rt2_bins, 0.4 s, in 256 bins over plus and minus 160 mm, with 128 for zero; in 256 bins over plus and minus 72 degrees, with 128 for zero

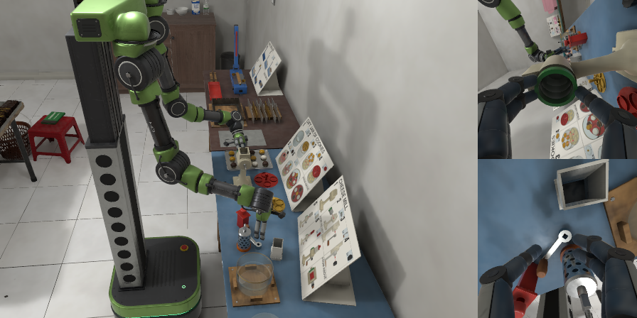R 498 -333 863, 0 -1 -100, -37 -93 1, 44, tips 0 -31 145, 12 30 147, -12 30 147. L 472 129 928, 2 -100 1, 33 0 -95, 50, tips 0 33 144, 12 -34 146, -12 -33 146. Base. Camera 256 -1361 1961, 11 81 -58, 99 -11 3

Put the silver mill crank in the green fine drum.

0 123 124 129 129 128 134 166 128 128 128 128 128 128 128 128 128 128 128 128 128 128 128 185 128 128 128 128 128 128 128 128 128 128 128 128
